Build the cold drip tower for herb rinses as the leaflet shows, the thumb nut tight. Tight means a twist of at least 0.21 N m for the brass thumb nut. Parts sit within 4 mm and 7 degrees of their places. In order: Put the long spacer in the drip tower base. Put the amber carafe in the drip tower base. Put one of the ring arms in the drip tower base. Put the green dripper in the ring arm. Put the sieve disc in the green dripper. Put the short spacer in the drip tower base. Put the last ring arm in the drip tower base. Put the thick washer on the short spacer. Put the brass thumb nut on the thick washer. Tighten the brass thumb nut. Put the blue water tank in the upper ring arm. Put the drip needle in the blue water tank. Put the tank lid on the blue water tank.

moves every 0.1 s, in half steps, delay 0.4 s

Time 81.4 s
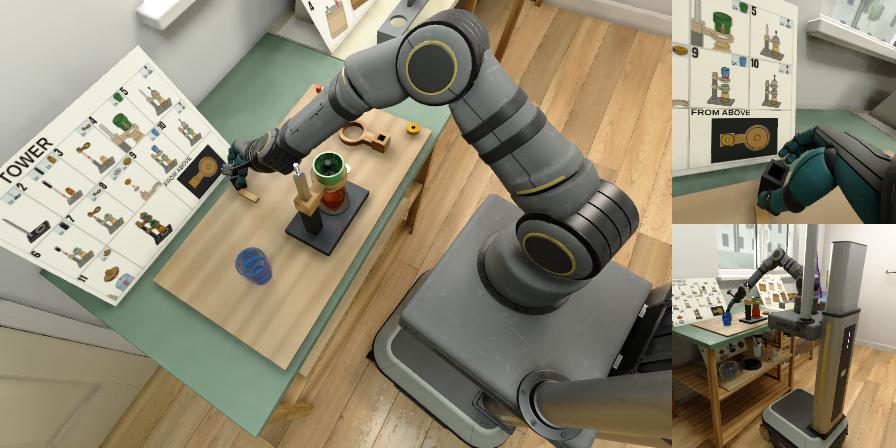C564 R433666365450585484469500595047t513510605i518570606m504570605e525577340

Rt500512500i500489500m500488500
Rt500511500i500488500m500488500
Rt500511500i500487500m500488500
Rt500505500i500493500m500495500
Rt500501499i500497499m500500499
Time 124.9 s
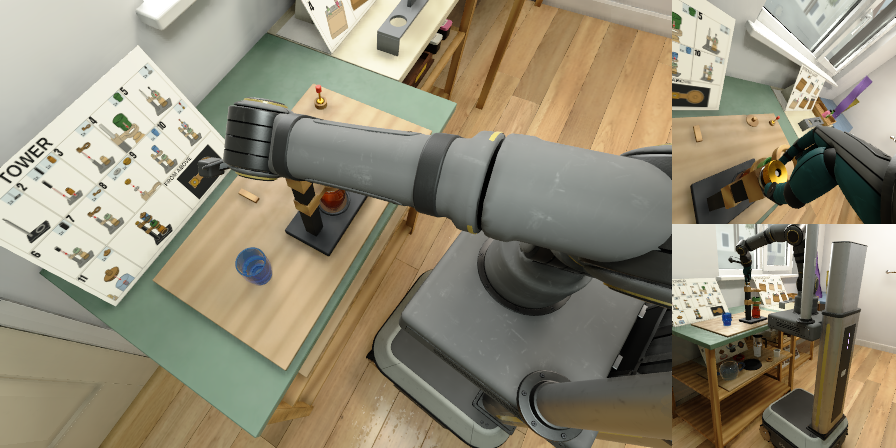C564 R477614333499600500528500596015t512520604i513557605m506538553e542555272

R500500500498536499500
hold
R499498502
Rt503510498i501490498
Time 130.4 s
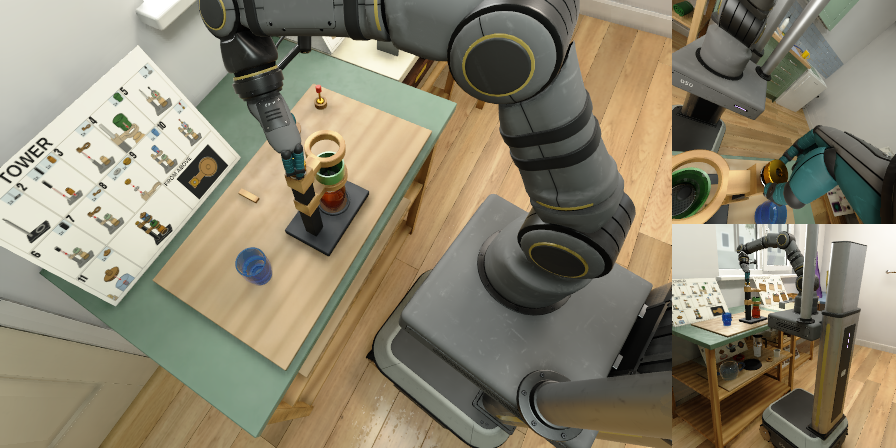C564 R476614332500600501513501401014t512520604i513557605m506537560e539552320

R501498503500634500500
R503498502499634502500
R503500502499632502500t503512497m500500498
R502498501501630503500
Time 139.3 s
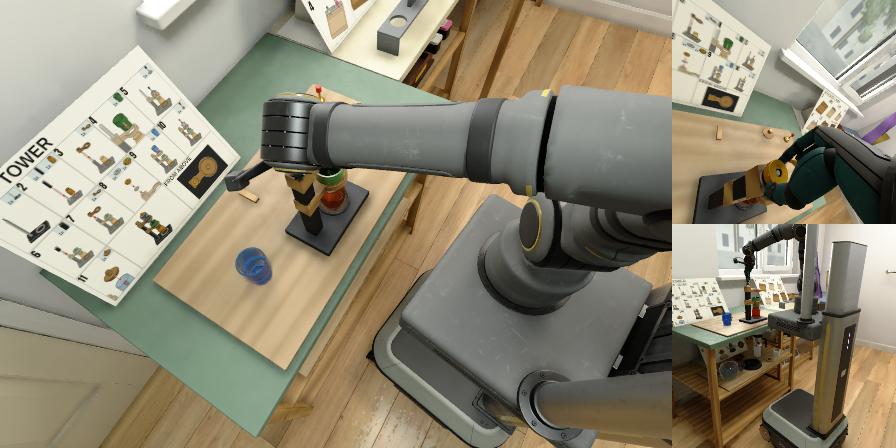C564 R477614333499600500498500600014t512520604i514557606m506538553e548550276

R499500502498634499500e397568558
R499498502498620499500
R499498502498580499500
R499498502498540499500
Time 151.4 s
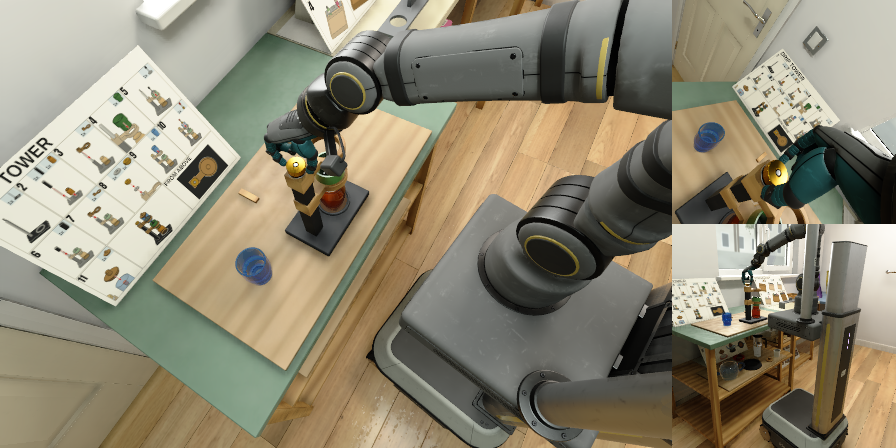C564 R476615333500600500407500536017t513518605i513560606m505536562e569543293

R500500500500590500500t502513496i502487496m500500497e470508457
R499500502500602500500
R501500503500600500500t503513497i502485496m500500497
R501500503501596498500i501486496m500500497
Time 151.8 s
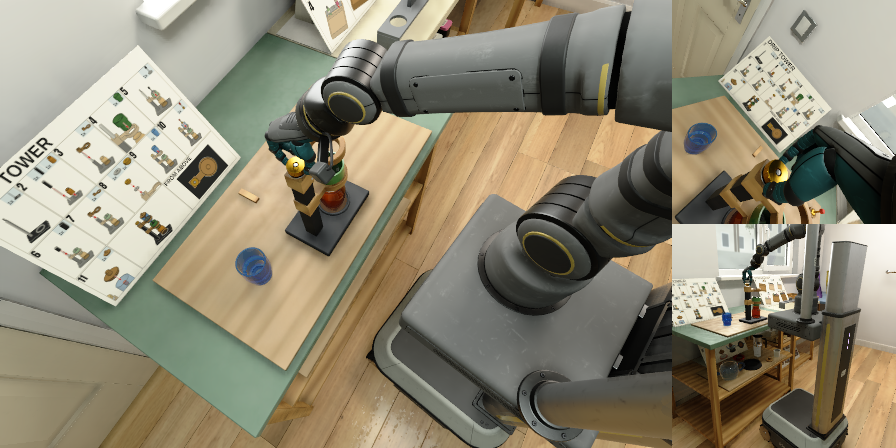C564 R477615333500600499417500556015t512520605i513559606m505537562e568544290

R501496503502590501500e447502523
R501494503502584501500m500500497e440514484
R501496503502578501500
R499500502500576500500
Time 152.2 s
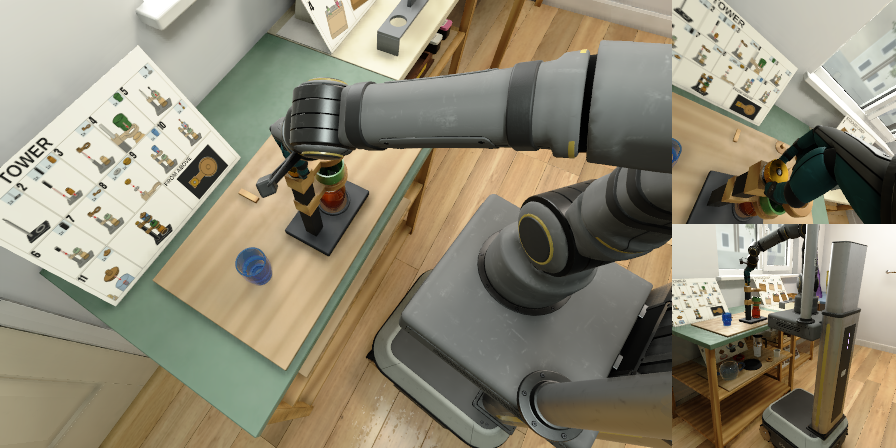C564 R477615333501600499461501592013t512521604i513558605m505537558e560544287

R499500502498590499500i502488497m500500498
R499500502498610499500
R499500502498626499500e376576479
R500500500498630499500m500501498
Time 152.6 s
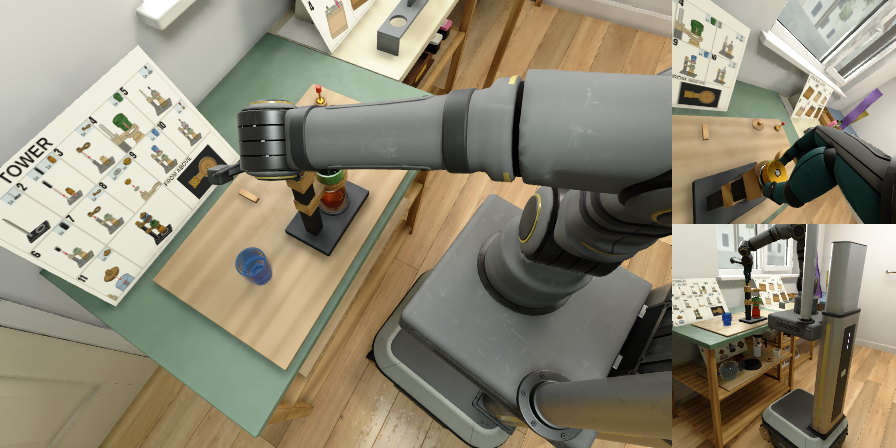C564 R477615333500600500509500600014t512520605i512557605m505537555e549548282

R502500501498598499500
R501500503498556499500t505514497
hold
hold
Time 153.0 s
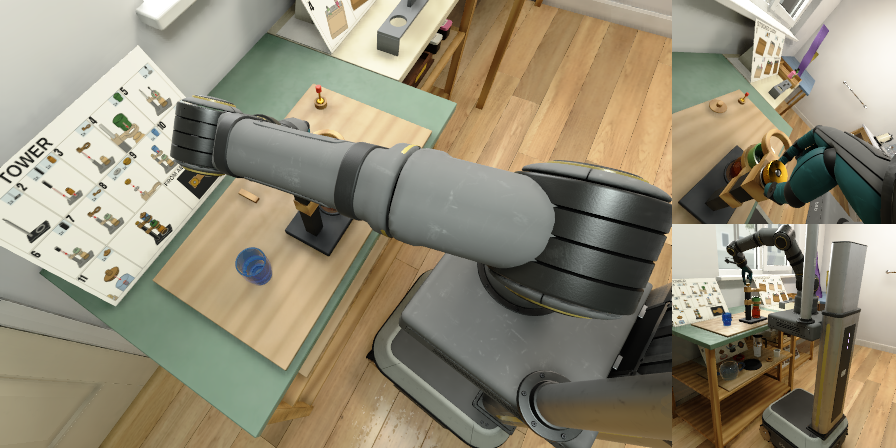C564 R477615333500600500570500571014t511520605i513557605m505537554e529560276

hold
hold
hold
R501498503t503508498i501492498
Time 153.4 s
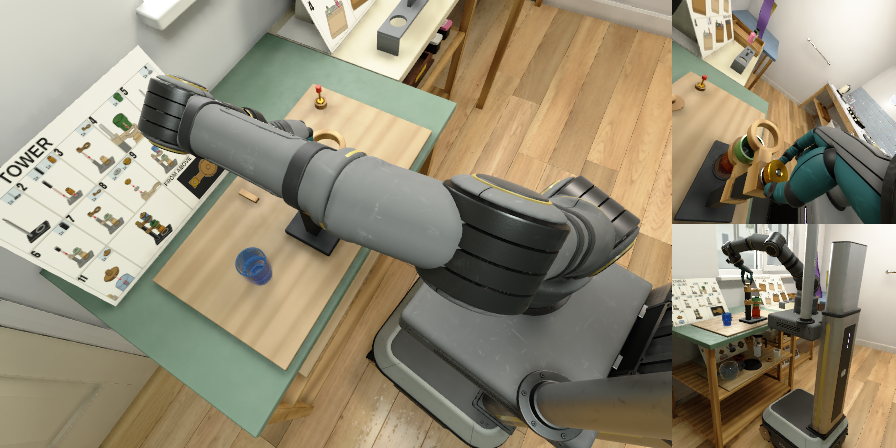C564 R477615333500600499586500552014t512521605i513557605m505538552e523564278

R501498503500498500500t500501500i500499500
R501498503500480500500t500499500i500501500
R501498503502458501500t500499500i500502500
R501498503501430503500t501498500i500502500e562458485
R502498501500410500500t500498500i500502500
R502498501500398500500t500492500i500507500m500499503
R500500500502396501500t501493500m500500505e606436525
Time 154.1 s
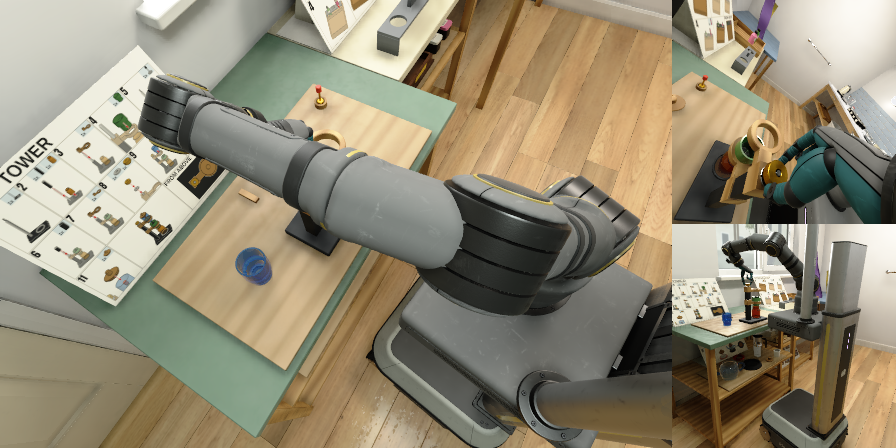C564 R477615333500600500582500557017t511519605i513559606m505538552e526563277

R499500502502400504500t501495500m500500506
R501500503501404505500m500500505
R502504501499410509500m500500505e597462545
R502508501496416514500t500501500m500499504e584480512
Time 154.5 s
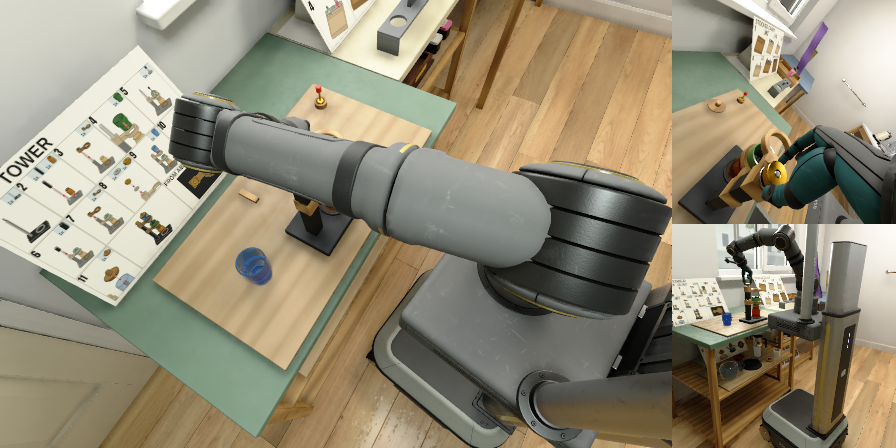C564 R477614333500600500543500590023t512515605i513563606m505537554e541553277

R503506499493420519500e572494488
R502500501489422526500
R502498504485422530500
R503498506480424535500
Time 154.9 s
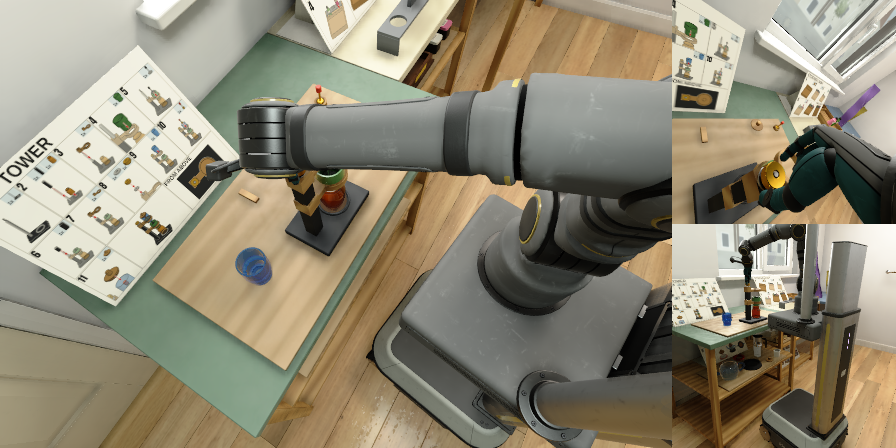C564 R477614333496600499488500599028t512511605i513567605m505537560e558545284

R503500511474430533500
R503504511470436531500
R502508513461434531500
R498508511450430534500
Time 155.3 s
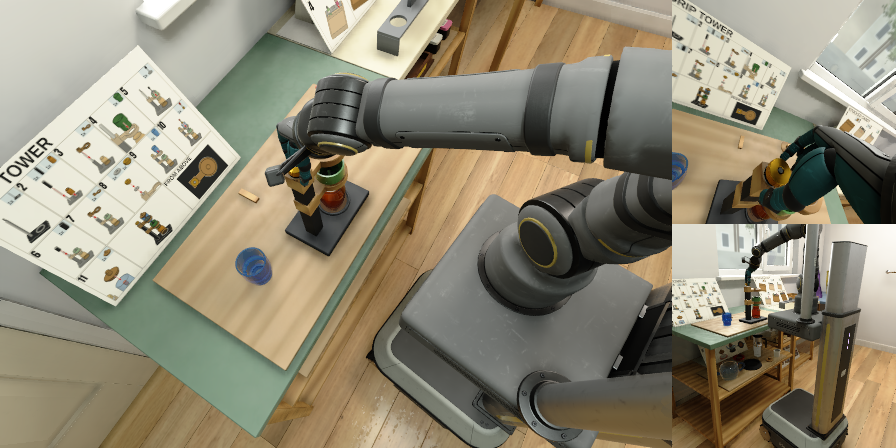C564 R477615332485598487443502582027t512512605i513567605m505536562e569544287

R495502513438426536500
R491498516432424534500
R492500514426426524500
R493504512424426516500
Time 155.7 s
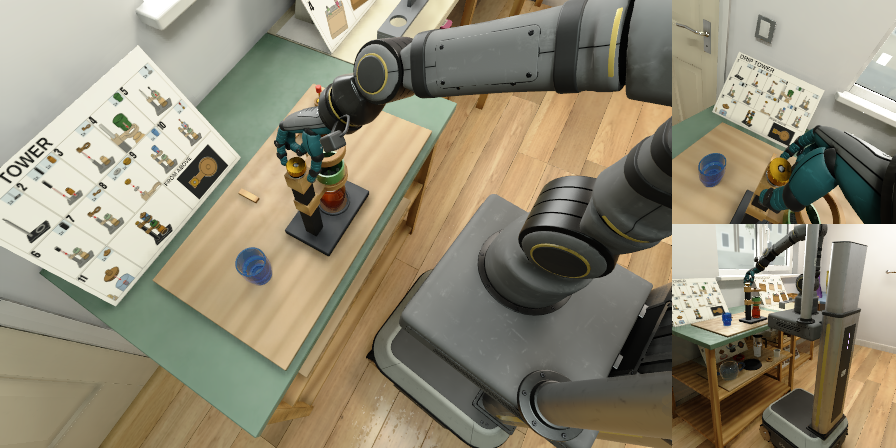C564 R477616332479589460416504554026t512512605i513567605m505536562e569543301

R496506507430434505500
R497506505442444501500
R501504503460462497500
hold
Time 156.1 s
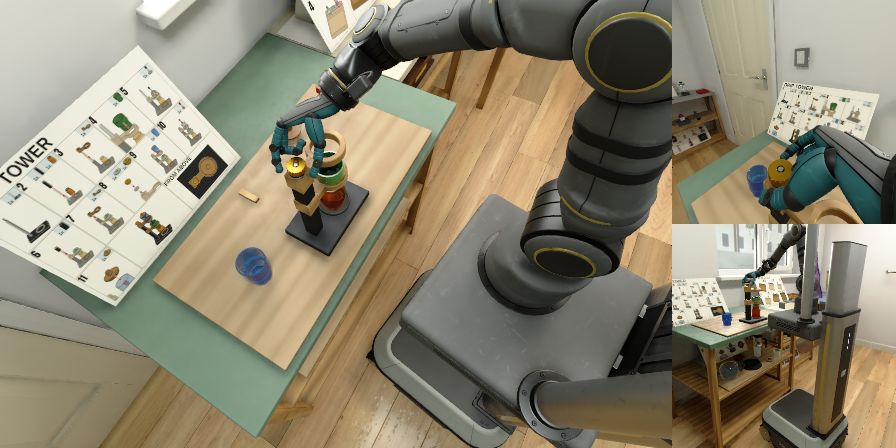C564 R476616332492563423401502512026t512512605i513567605m505536562e544549317

hold
hold
hold
R501498498t500501500i499499500
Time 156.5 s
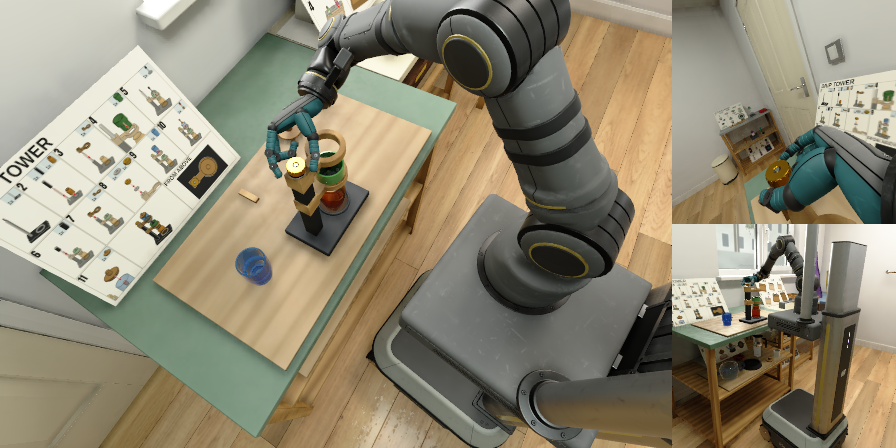C564 R476616332518536408402500481026t512512605i513567605m505536562e531561328

Rt500505500i499495500
R500500496i500495500
Rt500506500i500494500
R500500496t500506500i500494500
R502500497t500506500i500494500
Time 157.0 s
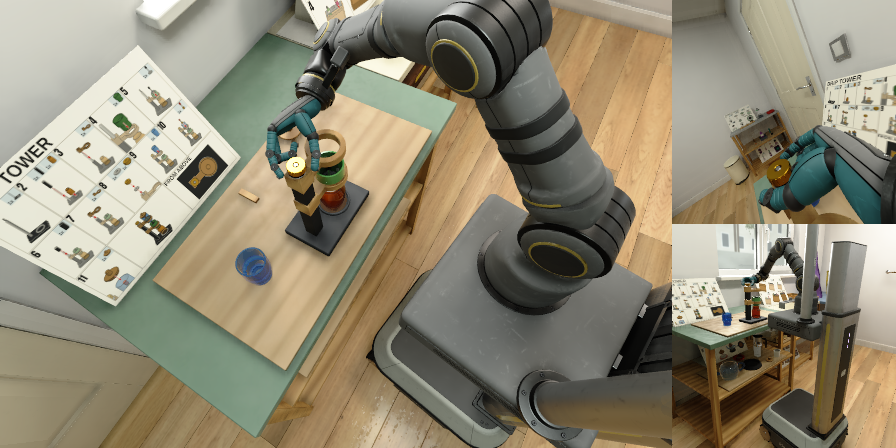C564 R477616332519534408402500480025t512513605i512565605m505536562e531561328

R503502495t500505500i500494500
R503502495t500506500i500494500
R502502492t500500499i500494500
R502502492500504500500t500505498i501495498
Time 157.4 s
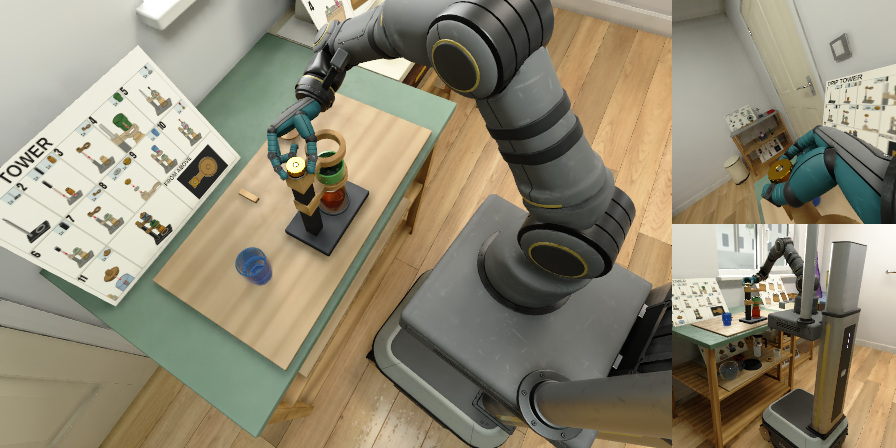C564 R477616331519534408402500480015t513520605i512558606m505536562e531560328

R502502492500510500500t501514496i502487496m500500499
R504502493498518499500t502523492i504481492m500500498
R503500495498528499500t502525492i503480492m500500498
R502500497500538500500i503481492m500500498
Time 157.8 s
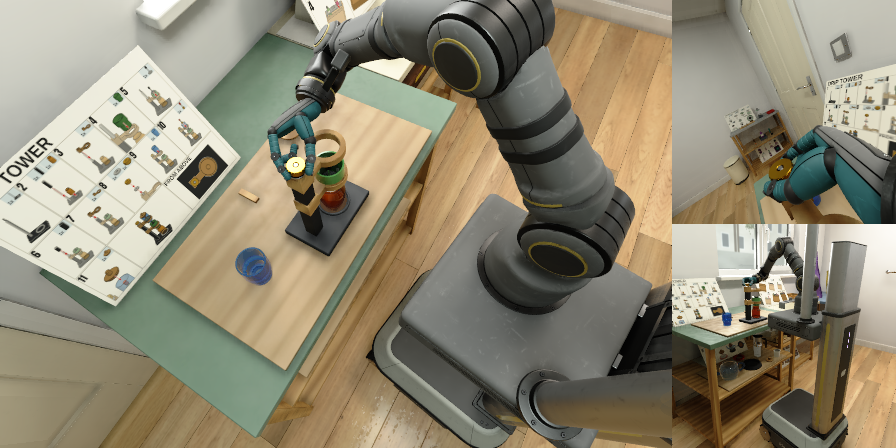C564 R476617331518534408402500480012t513521605i513554606m505536560e532560328

R501500498500544500500m500500498
R500498500500546500500i503483493m500500498
R500498500500546500500m500500498
R499498502500546500500t500517495i501491497m500500498
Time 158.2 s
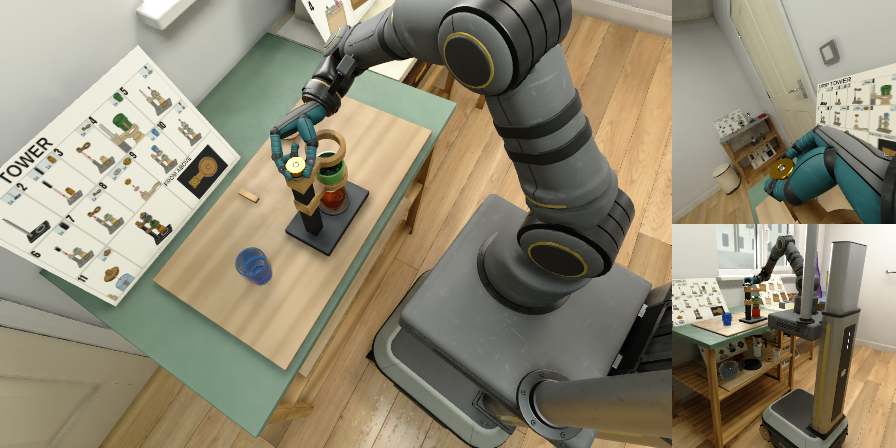C564 R476617330505534406400500494007t514524604i513550604m505537556e535557326

R499498502501546498500
R501500503501546498500t501519493i502489496
R501500503500546500500t502521493i502487495
R501500503500546500500t503523491i503484493
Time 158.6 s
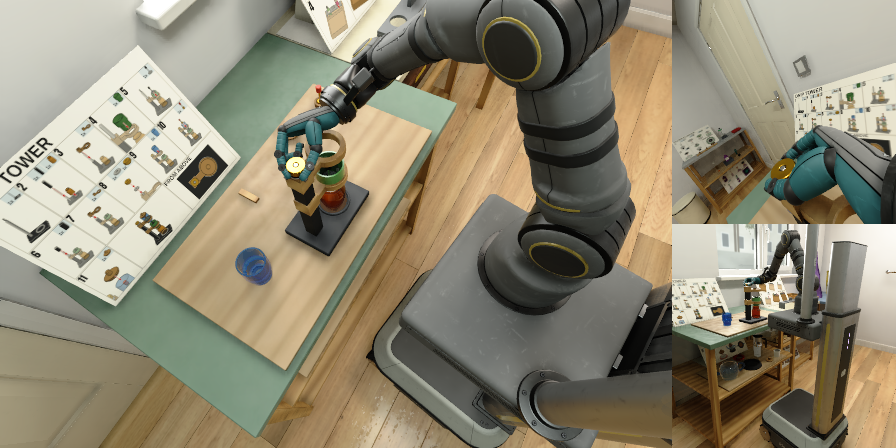C564 R475617330480533408402500521007t513524604i513549604m505539554e542551321

R501500503500540500500
R501500503501530498500t501516495i501491497
R500500504501518498500t501514496m500499500
Rt501516495
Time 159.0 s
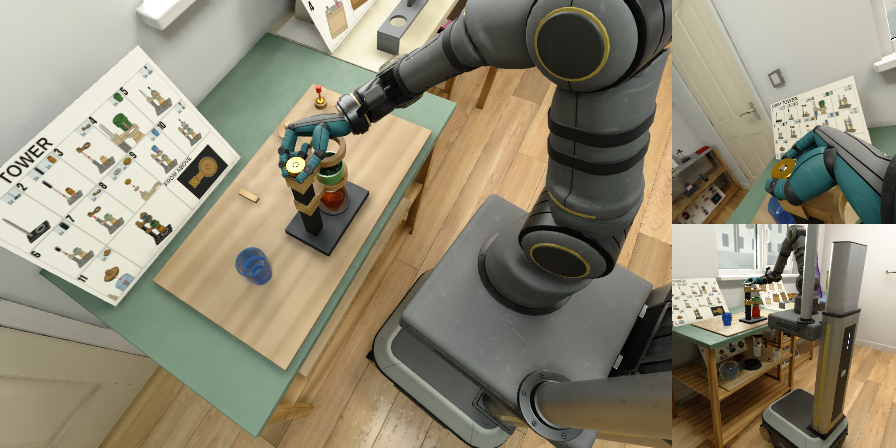C564 R475617330456534417412500547007t513525604i513549604m505539553e549547315

Rt501517494i502489496
Rt501519493i502487495
Rt502521492i503485494
Rt502522492
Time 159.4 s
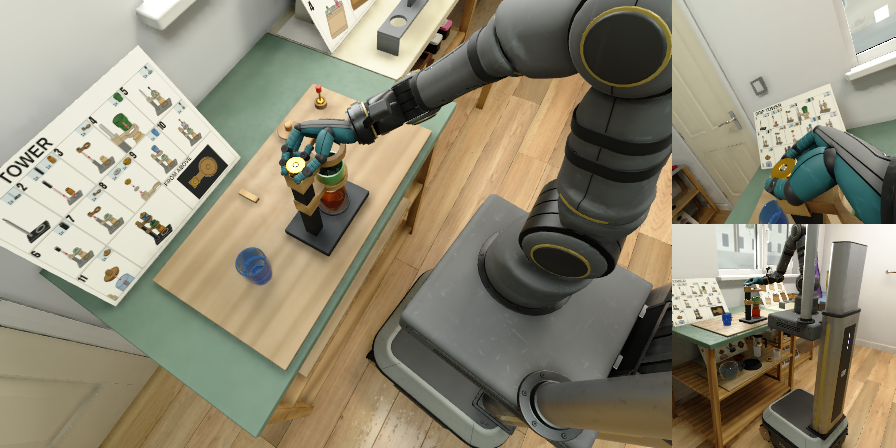C564 R475617331445534424419500559007t513524604i513550604m505539553e554545311

R501498503t501512497i501492497
R502498504t500499500i499501500
R504496505499500502500t500499500i499502500
R506496506t500498500
R507496508t500499500i500501500
R507496511t500498500i500501500m500501500
R506496510500492500500t500491500i500510500m500500502
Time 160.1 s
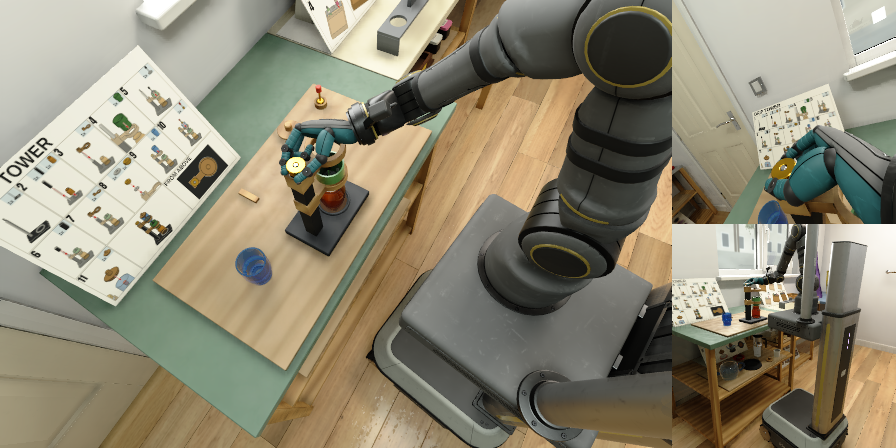C564 R475617331445534424419500559009t513523604i513551605m505538553e554545311

R504498509500476500500t500488500i500514500m500500505
R498498508500452500500t500488500i500515500
R494500506500430500500t500496500i500507500m500499506
R493500505500416500500i500501500m500499505
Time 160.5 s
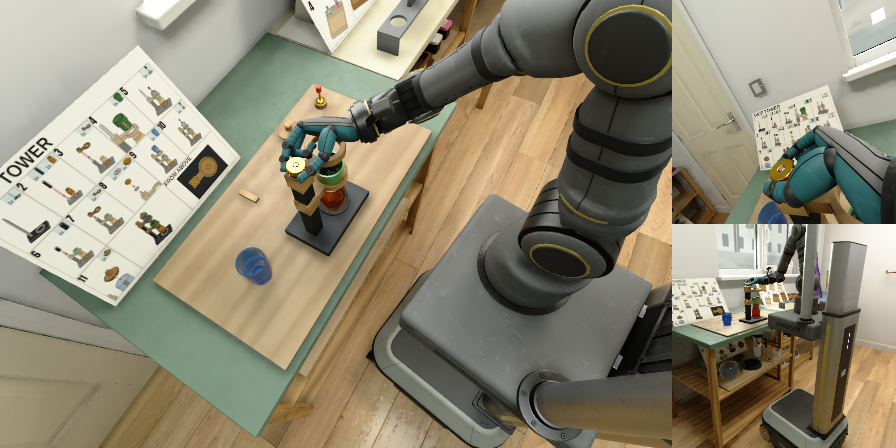C564 R476616332445534424419500558015t513520604i513556605m505538553e554545311

R494502503498408499500
R494502503498406499500m500499503
R495500501500406500500
R495500501500416500500m500500501
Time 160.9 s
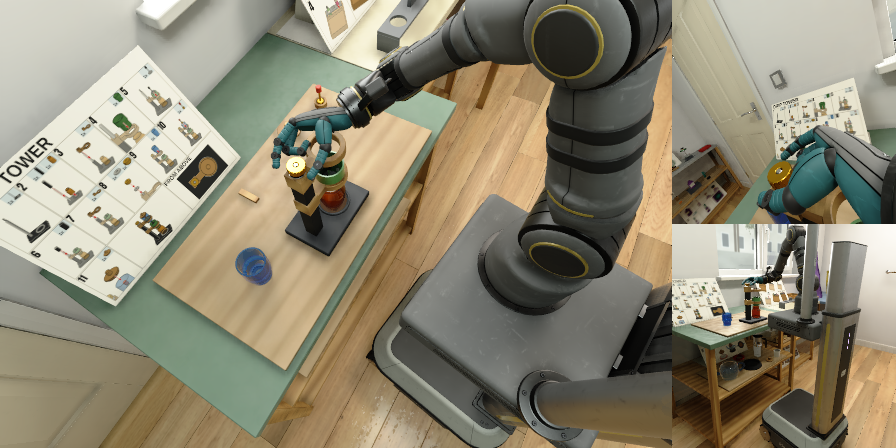C564 R476616332475534410404499527030t513510604i513568605m505537560e544550320

R496500500500432500500e453564537
R497500501500454500500
R500498500
hold
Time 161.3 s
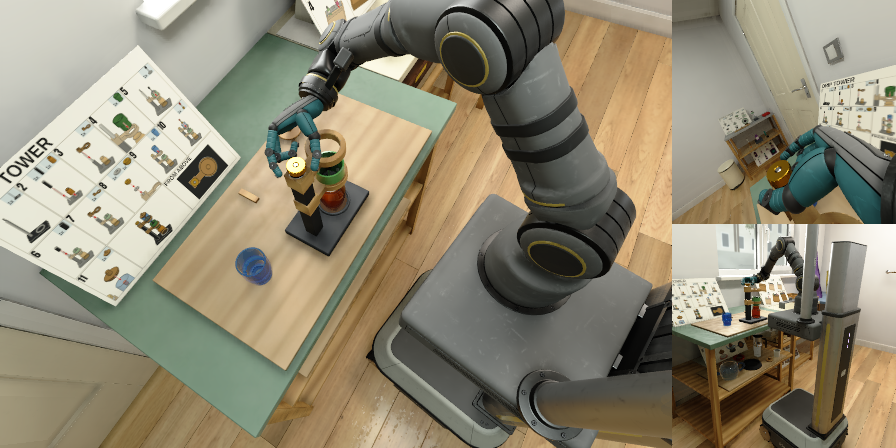C564 R476616332526534410404500472028t513511604i513567605m505536562e530563330

R500498500
hold
hold
R501500498t499503500i499498500e506498506
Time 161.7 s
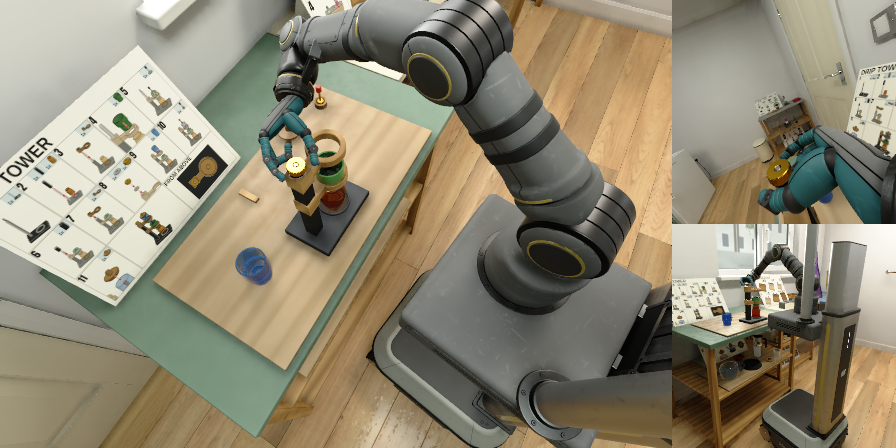C564 R477616332544534417412500453028t513511604i513567605m505537562e527568333

R502500497t499505500i499495500e509498508
R502500497e509496508
R502500497t500504500i500495500e508498507
R502500497t500504500i500495500
R504500498t500504500i500495500
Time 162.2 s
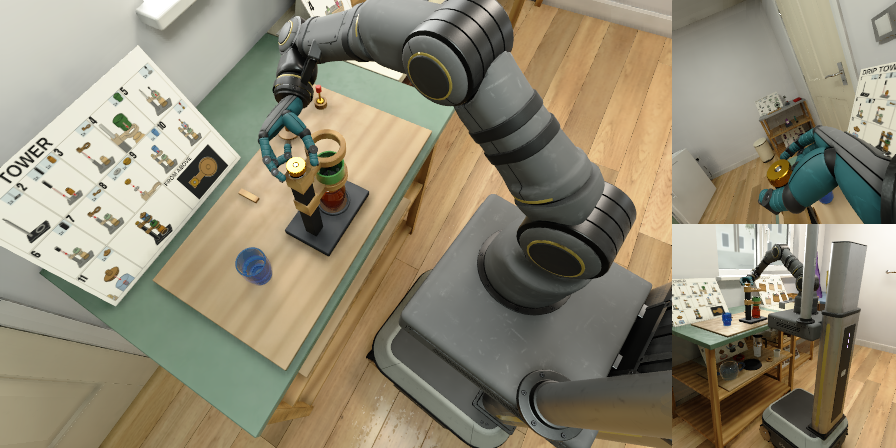C564 R477616332544534417412500453025t513513604i513565605m505537562e527568334

R505500496t500504500i500495500
R504502493t500504500i500495500
R504502493t500504500i500495500
R504502493500504500500t500504500i500495500
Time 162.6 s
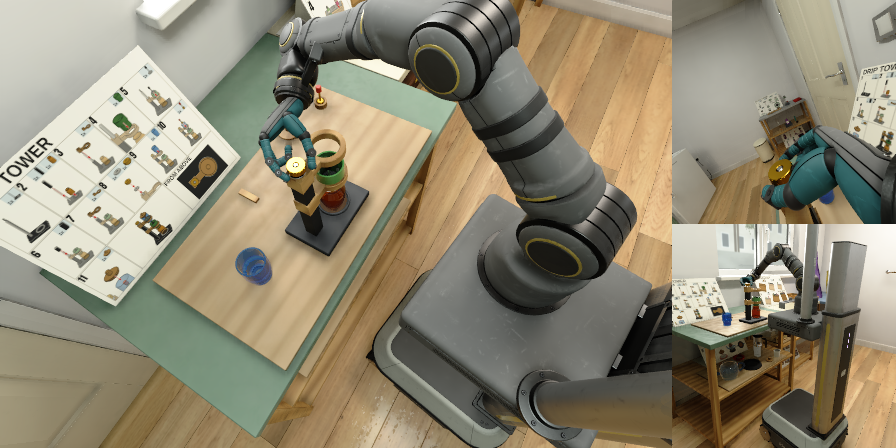C564 R477616332544534417411500454017t512518604i512559605m506537562e528568335

R506502494500510500500t500501500i500499500
R505502496500518500500t501509498i502491498m500500501
R503500495498530499500t502518495i503483494m500500498
R502500497498538499500t502525491i504478490
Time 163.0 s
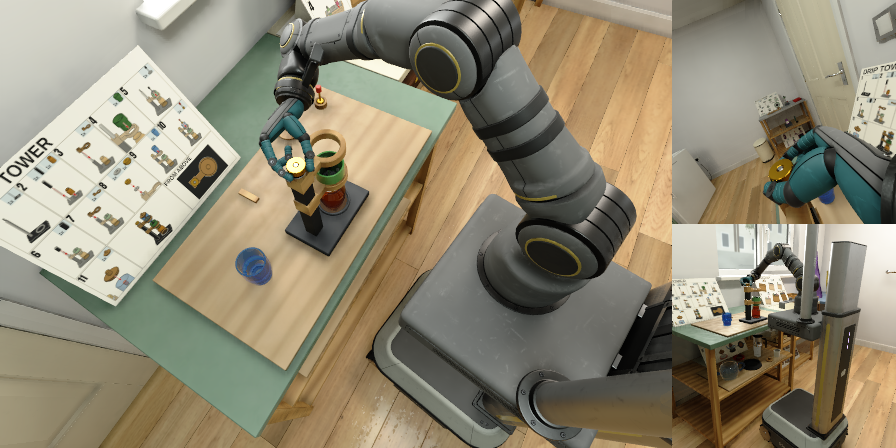C564 R477617331543534417411500454012t513521605i512555606m506537561e529567334

R502500497500544500500i503480491m500500498
R503500499500546500500t502526491i503481492m500500498
R503498499500548500500m500500498
R502498501500548500500m500500498
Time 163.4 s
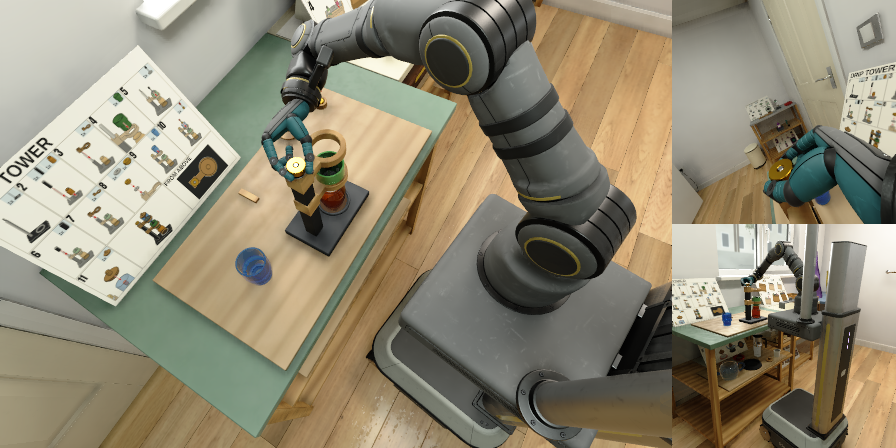C564 R477617331531534411405500467009t513522604i514551604m506538558e532563333

R502498501500546500500t502524491m500500498
R501498503502546501500t501521493i501486495
R501498503502546501500t501517495i501490497m500499499
R501498503500548500500t501518494i501489496
